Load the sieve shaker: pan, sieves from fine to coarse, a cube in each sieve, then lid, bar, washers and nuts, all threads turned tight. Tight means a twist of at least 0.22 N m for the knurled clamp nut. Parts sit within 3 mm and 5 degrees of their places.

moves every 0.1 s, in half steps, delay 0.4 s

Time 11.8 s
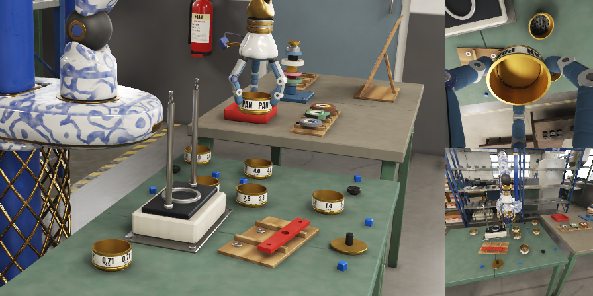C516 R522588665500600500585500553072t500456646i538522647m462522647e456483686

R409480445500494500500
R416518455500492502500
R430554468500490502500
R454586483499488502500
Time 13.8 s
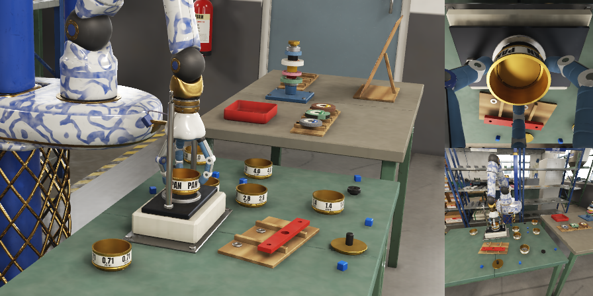C516 R485631643500600500573501568072t500456646i538522647m462522647e463494665

R497520503
R498516500
R500510500
hold
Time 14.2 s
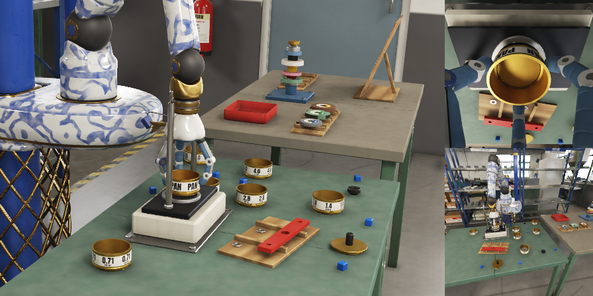C516 R485633643500600500573501568072t500456646i538522647m462522647e463494665

hold
R500502500500498500500t500510498i486493497m514493497
Rt500503499i495498499m505498499
Rt500499500i501500500m500501500
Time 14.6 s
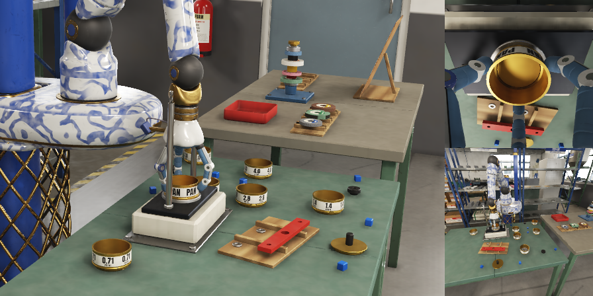C516 R484636644500600500573501568072t500456646i538522646m462522647e465497663

Rt500499500i501500500m499501500
Rt500498500i502501500m499501500
Rt500498500i502501500m498501500
Rt500495500i505503500m495503500
Rt500494500i506504500m495503500
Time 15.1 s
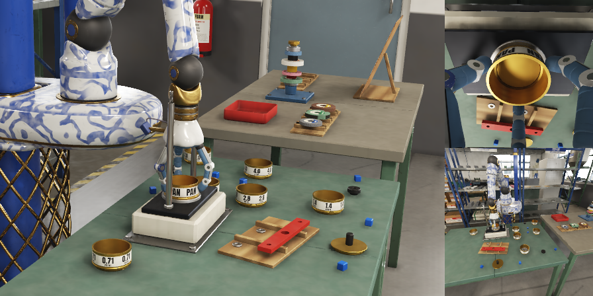C516 R484636644500600500573500569075t500454646i539522646m461522646e465497663

Ri504503500
Rt500498500
R500496500t500498500i502501500m498502500
R500476500t500497500i503502500m497502500
R494456500t500498500
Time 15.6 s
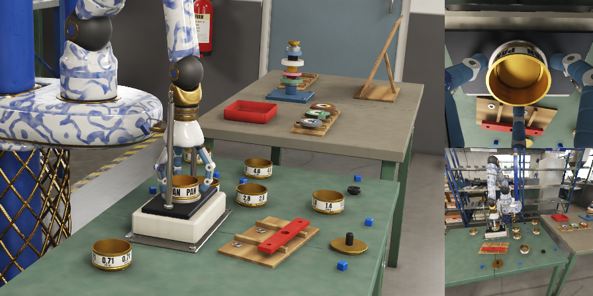C516 R484636644500600500573500569087t500448646i545526647m456525647e465497663

R467450500500502500500
R439458497
R413474491502504500500
R399490483
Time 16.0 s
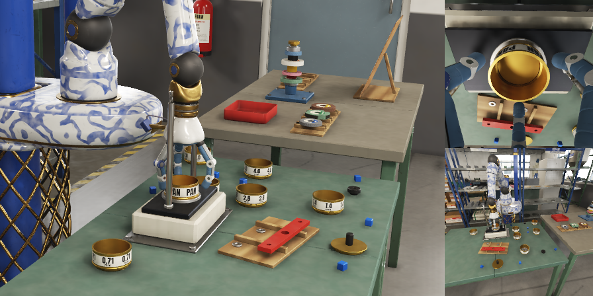C516 R484634643500600499573500569092t500446646i547527647m454527647e464495664

R399506470500506502500
R412520454500506502500
R441534432500506502500
R471542412500506500500
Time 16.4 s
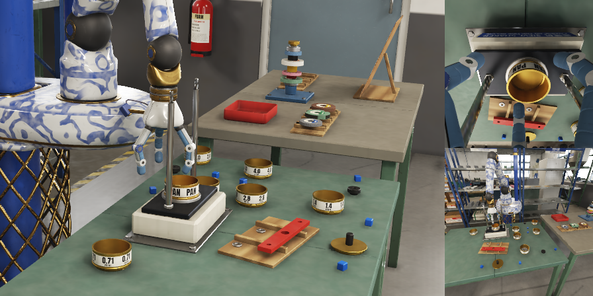C516 R473625643500600500574500568095t500445646i548528646m452528646e453488667

R494544403498508500500e507550432
R503538398498508500500e514552441
R504530396498508500500
R500526395498508500500
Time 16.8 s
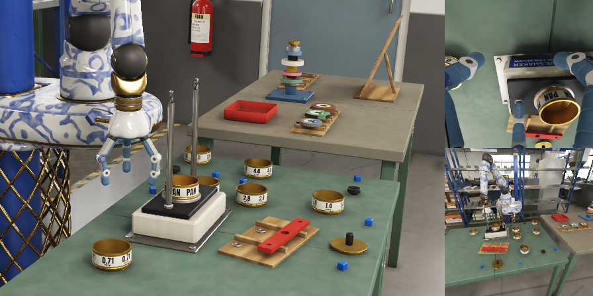C516 R455630630500600500577500564095t500445646i548528646m452528646e443490656

R494526396498508500500
R492526403498508500500
R491526426498506500500
R494526452498504499500
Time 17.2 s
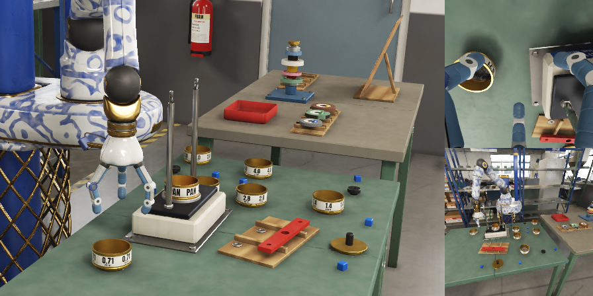C516 R455638609500600501580500560095t500445646i548528646m452528646e444501643

R498516476
hold
hold
hold
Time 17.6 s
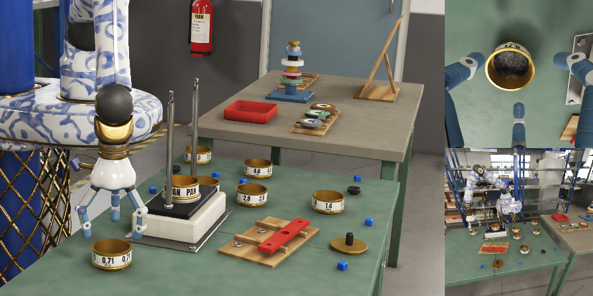C516 R453643592500600501583500556095t500445646i548528646m452528646e443511633

R500516500t500504500i497498500m503498500
R501530498t500506500i496497500m504497500
R501536498i496497500m504497500
R502532500t500505500i495497500m505497500
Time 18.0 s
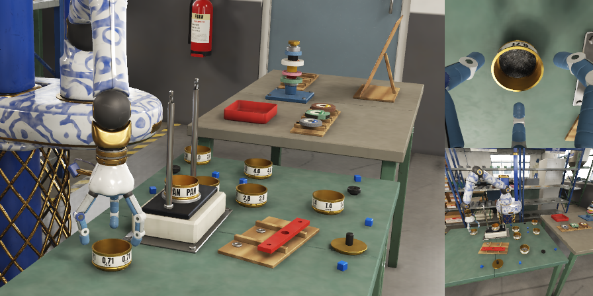C516 R453645589500600500583500555095t500445646i548528646m452528646e442514631

R500518502t500505500i495498500m505498500
Rt500505500i495498500m505498500
R500500500t500505500i496498500m504498500
Rt500499500i496497500m500499500
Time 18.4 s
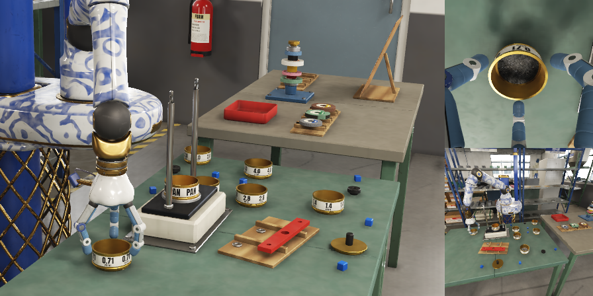C516 R453651588500600500583500555085t500450646i544525646m456525646e443518629

Ri496497500m499500500
Rt500504500m505497500
Rt500511499i490494498m512493498
Rt500516497i484491496m518489496
R500496502i482490496m518489496
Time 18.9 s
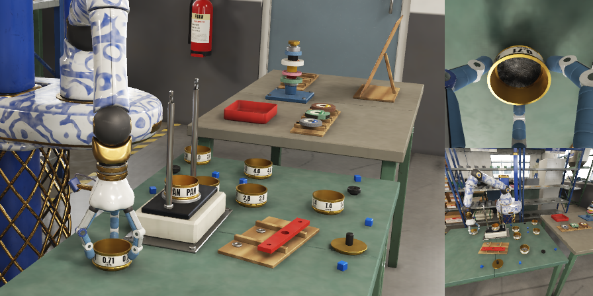C516 R453653588500600500583500555076t500455647i539523647m460524647e443520628

R503476512i483490496
R506456525
R512442548500498500500
R518438572500494502500
R516440587502492501500
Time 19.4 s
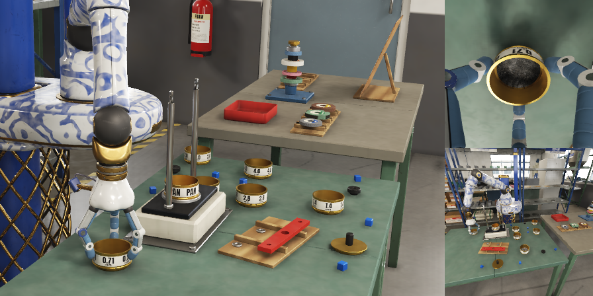C516 R453652588500600500583500555072t500456646i537522646m461523646e443520628

R510444595502492500500
R496452596502492500500
R486458599502492500500
R487462600502492500500
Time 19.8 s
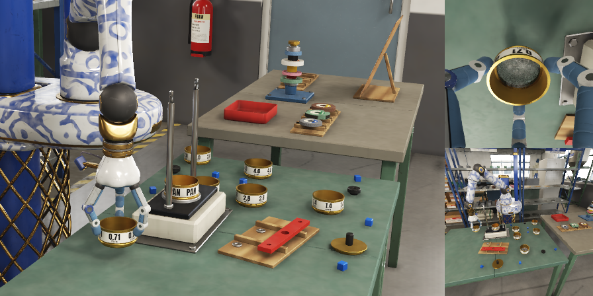C516 R456642598500600499582501557072t500456646i537522646m461523646e444508636

R494464599502490501500
R521464590502492501500
R551462578500492500500
R576464561
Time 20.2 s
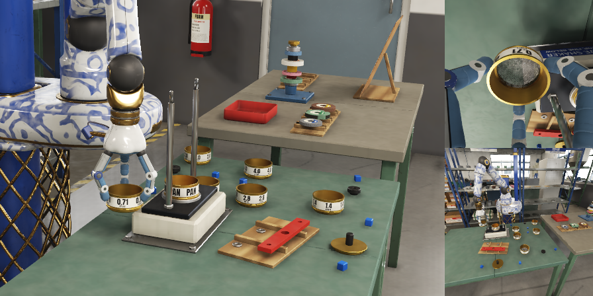C516 R455631618500600499579500562072t500456646i537522646m461523646e443495649

R591472543502496501500e540490552
R599482522502496501500
R596494511
R573512502
